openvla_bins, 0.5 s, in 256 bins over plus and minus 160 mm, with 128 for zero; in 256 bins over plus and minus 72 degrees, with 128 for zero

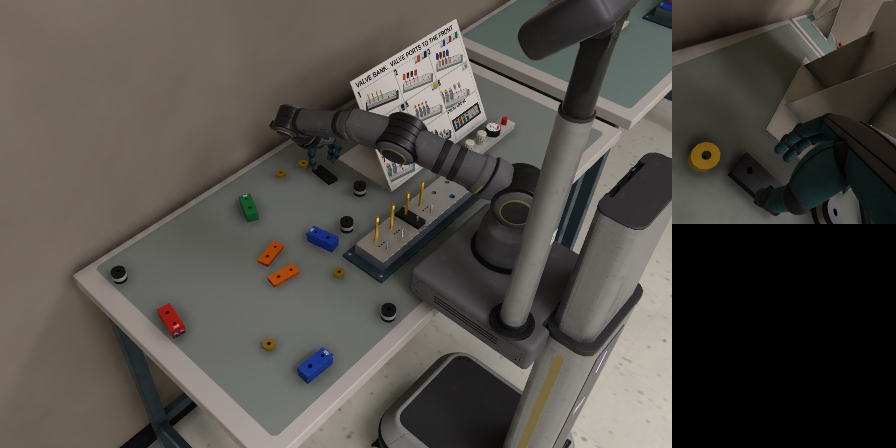R -33 -161 1738, 0 70 71, 78 -45 44, 40, tips 13 13 104, 20 65 106, 6 66 105. Base. Camera 1173, 0 -70 -71

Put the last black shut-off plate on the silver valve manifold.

128 140 141 128 129 129 128 128 128 128 128 128 128 128 128 128 128 128 128
